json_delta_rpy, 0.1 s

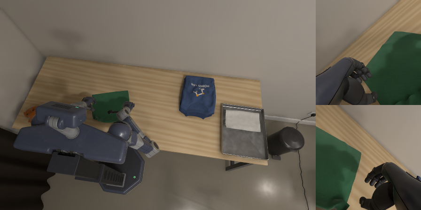R 373 -130 118, 4 0 -100, 100 7 4, 36, tips 15 22 124, 22 72 126, 4 73 125, -12 73 122, -28 74 109. L 374 151 118, 4 0 -100, -100 7 -4, 36, tips 15 -22 125, 21 -72 126, 4 -73 125, -13 -73 122, -28 -75 109. Base. Camera -171 -457 1460, 42 7 -91, 13 -99 -1

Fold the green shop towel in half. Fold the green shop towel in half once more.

{"right": {"position": {"x": 1.0, "y": 0.4, "z": -0.7}}, "left": {"position": {"x": -0.2, "y": 0.2, "z": -0.7}, "rotation": {"roll": 0.0, "pitch": 0.0, "yaw": 0.2}}}
